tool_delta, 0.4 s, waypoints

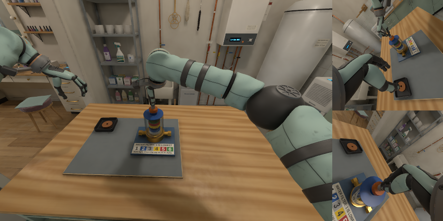R -59 280 450, 1 100 -4, -32 4 95, 0, tips 12 34 105, 18 41 105, 3 41 105. L -357 229 428, 0 100 0, -92 0 -40, 48, tips 13 -9 105, 18 -69 106, 4 -70 105. Base. Head 1 28. Camera 500, 0 58 81, 100 0 0

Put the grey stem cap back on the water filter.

R500501515501500500500t501508498i499495499m500497500 L500500501500500500501t500500500i500499500m500500500 B500500500
